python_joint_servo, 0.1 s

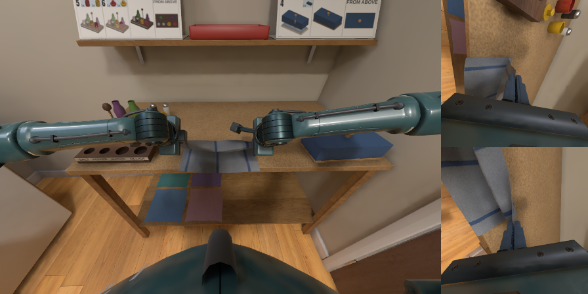R joints 105 37 -111 119 50 -71 3, 521 -125 137, 68 -1 -73, 73 -1 68, 3. L joints 89 44 -93 121 44 -79 172, 521 144 144, 70 0 -71, 71 1 70, 2. Torso joints 294. Base. Head 0 41. Camera 113 0 469, 75 0 -66, 0 -100 0
right.servo_j([1.838, 0.651, -1.941, 2.071, 0.872, -1.237, 0.058])
right.gripper.move(0.003)
left.servo_j([1.561, 0.771, -1.616, 2.106, 0.771, -1.379, 3.007])
left.gripper.move(0.002)
torso.move(0.294)
base.move(0.000, 0.000, 0.000)
head.move(-0.001, 0.721)

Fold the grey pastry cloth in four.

right.servo_j([1.797, 0.655, -1.987, 2.150, 0.674, -1.280, 0.191])
right.gripper.move(0.006)
left.servo_j([1.362, 0.791, -1.497, 2.185, 0.547, -1.450, 3.013])
left.gripper.move(0.000)
torso.move(0.295)
head.move(0.001, 0.720)
